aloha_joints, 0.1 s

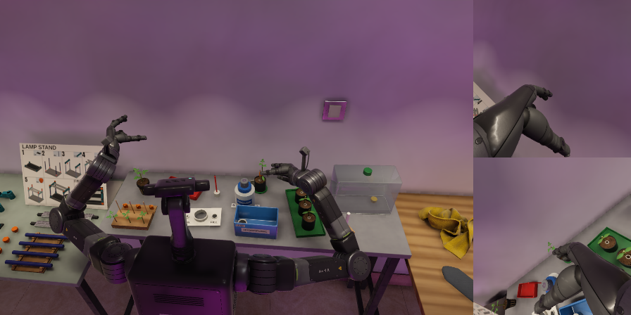R joints 52 63 -3 122 -92 74 -71, 475 -229 234, 24 94 -26, 83 -34 -44, 96, tips 15 -12 123, 21 106 124, 4 106 125, -13 107 122, -28 104 102. L joints 86 59 -19 131 43 -87 112, 477 272 413, 82 -54 -19, -57 -76 -32, 96, tips 15 12 123, 23 -106 124, 6 -106 125, -10 -40 70, -22 -39 62. Torso joints 184. Base. Camera -469 -251 1089, 76 12 -64, 11 -99 -5
[1.508, 1.029, -0.338, 2.282, 0.747, -1.519, 1.961, 1.00, 0.015, 0.012, 0.123, 0.023, -0.106, 0.124, 0.006, -0.106, 0.125, -0.010, -0.040, 0.070, -0.022, -0.039, 0.062, 0.910, 1.096, -0.059, 2.137, -1.611, 1.297, -1.247, 1.00, 0.015, -0.012, 0.123, 0.021, 0.106, 0.124, 0.004, 0.106, 0.125, -0.013, 0.107, 0.122, -0.028, 0.104, 0.102, 0.184, 0.000, 0.000, 0.000]

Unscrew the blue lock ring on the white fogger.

[1.518, 1.023, -0.351, 2.289, 0.777, -1.541, 1.946, 0.93, 0.015, 0.004, 0.124, 0.024, -0.094, 0.125, 0.006, -0.097, 0.125, -0.010, -0.040, 0.066, -0.021, -0.039, 0.060, 0.969, 1.093, -0.110, 2.133, -1.623, 1.331, -1.247, 0.94, 0.015, -0.004, 0.124, 0.021, 0.097, 0.125, 0.004, 0.097, 0.125, -0.013, 0.098, 0.122, -0.028, 0.098, 0.105, 0.184, 0.000, 0.000, 0.000]
